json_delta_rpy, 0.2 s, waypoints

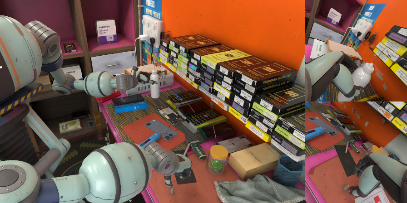R 593 113 64, 0 -1 -100, 41 91 -1, 34, tips 15 22 125, 24 71 125, 6 71 125, -10 40 66. L 333 616 148, 71 57 -41, 63 -78 0, 40, tips 15 -18 124, 24 -74 125, 5 -72 125, -10 -43 56. Camera 687 -360 671, -29 79 -53, 94 34 0

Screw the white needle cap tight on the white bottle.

{"right": {"position": {"x": -0.2, "y": 0.1, "z": -0.3}, "rotation": {"roll": -0.1, "pitch": 0.0, "yaw": 0.0}, "thumb": {"thumb_x": -0.1, "thumb_y": 0.0, "thumb_z": -0.1}, "index": {"index_x": -0.3, "index_y": 0.4, "index_z": -0.3}, "middle": {"middle_x": 0.0, "middle_y": 0.5, "middle_z": 0.1}, "ring": {"ring_x": 0.0, "ring_y": 0.1, "ring_z": -0.7}}, "left": {"position": {"x": -16.0, "y": 45.9, "z": -7.7}, "rotation": {"roll": 0.0, "pitch": 0.1, "yaw": 7.5}, "grip": 0.26, "thumb": {"thumb_x": 1.7, "thumb_y": -25.0, "thumb_z": -5.9}, "index": {"index_x": -0.3, "index_y": 11.7, "index_z": -2.0}, "middle": {"middle_x": -0.1, "middle_y": 11.3, "middle_z": -4.0}, "ring": {"ring_x": 0.0, "ring_y": -0.1, "ring_z": 0.0}}}
